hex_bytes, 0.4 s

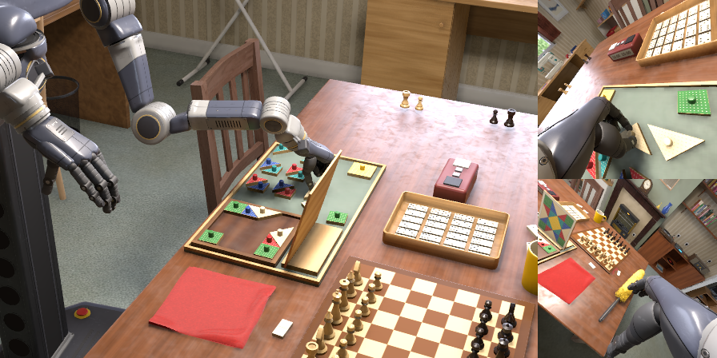R -294 662 1069, 0 100 0, 97 0 -25, 96, tips 15 -12 123, 21 106 124, 4 106 125, -13 107 122, -28 104 102. L 140 992 1658, 0 100 0, -92 0 -39, 2, tips 15 -33 124, 16 -57 126, 6 -44 74, -10 -40 65, -22 -39 59. Base. Camera 1024, 1 51 86, 100 -2 0

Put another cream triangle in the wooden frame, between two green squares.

8008008008008008000008008008008008008008008008008008008008008008007F68017CA800800800FFF8007D47FF8068157FE8017FE7D28008007DD8017FF7E0800800800
